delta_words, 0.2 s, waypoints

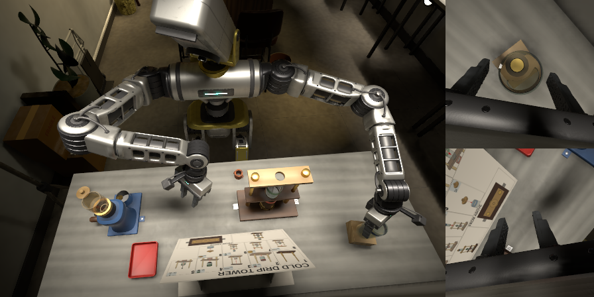R -121 701 232, -22 94 -26, -76 0 65, 40. L 522 813 166, 19 94 -28, -83 0 -56, 90. Base. Camera 1705, -1 86 52, 100 2 0

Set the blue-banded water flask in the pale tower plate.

R away 1 L right 6 down 28 near 8 ccw 1 B500500500
